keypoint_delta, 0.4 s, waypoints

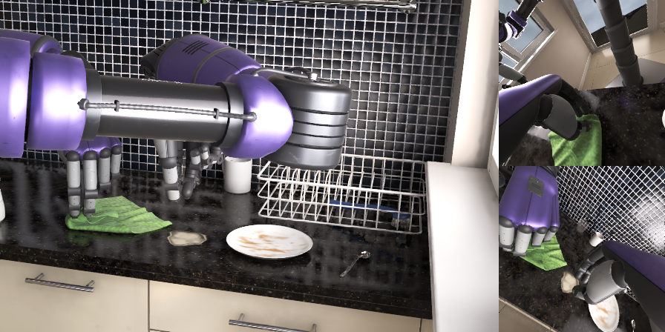R -144 478 1464, 0 100 -1, 19 1 98, 20, tips 26 59 218, 41 105 219, 11 105 219, -17 70 115, -37 68 104. L -388 553 1554, 0 100 0, -40 0 92, 24, tips 26 -56 217, 41 -107 219, 11 -106 219, -18 -71 107, -38 -70 97. Camera 614, 1 27 96, 100 -4 0

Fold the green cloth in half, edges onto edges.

R499500500502500505500500496t500500500i500500501m500500500r500500500l500500500 L500500500491499521509499481t500510501i500489501m500488500r500500505l501501505
